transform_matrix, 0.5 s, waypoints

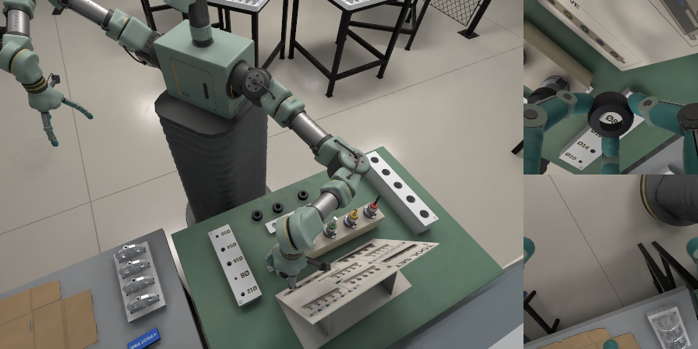R 397 -335 319, 0 0 -100, 0 100 0, 142, tips 0 -82 147, 71 41 147, -71 41 147. L 432 523 198, 0 0 -100, 79 61 0, 36, tips 0 26 146, 22 -13 146, -22 -13 146. Base. Camera 724 598 1044, -52 -28 -80, -49 87 1
right matrix: -1.000 0.000 -0.003 0.397 0.000 1.000 0.002 -0.335 0.003 0.002 -1.000 0.319; gripper: 0.142; thumb: 0.000 -0.082 0.147; index: 0.071 0.041 0.147; middle: -0.071 0.041 0.147
left matrix: -0.615 0.789 0.004 0.432 0.789 0.615 -0.001 0.523 -0.003 0.002 -1.000 0.198; gripper: 0.036; thumb: 0.000 0.026 0.146; index: 0.022 -0.013 0.146; middle: -0.022 -0.013 0.146
base: 0.000 0.000 0.000

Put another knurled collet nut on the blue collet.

right matrix: -1.000 0.000 -0.001 0.397 0.000 1.000 0.002 -0.335 0.001 0.002 -1.000 0.319
left matrix: -0.996 -0.088 0.002 0.362 -0.088 0.996 -0.004 0.527 -0.001 -0.004 -1.000 0.212; gripper: 0.022; thumb: 0.000 0.017 0.143; index: 0.012 -0.007 0.142; middle: -0.011 -0.007 0.142
